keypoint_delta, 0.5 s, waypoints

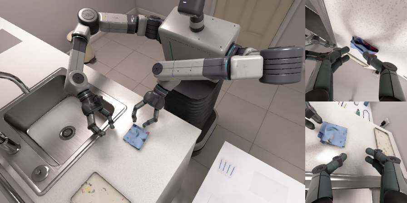R -220 692 384, 50 57 -65, -47 -45 -76, 45, tips 0 -31 145, 12 31 146, -12 30 147. L -80 703 426, -57 64 -52, 82 46 -33, 31, tips 0 25 145, 12 -24 147, -12 -24 146. Camera 760, -3 80 60, 100 4 0

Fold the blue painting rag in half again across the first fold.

R500500500502502503498498496t500499500i500500500m500500499 L492510478501487483499513517t500500500i500499500m500499500
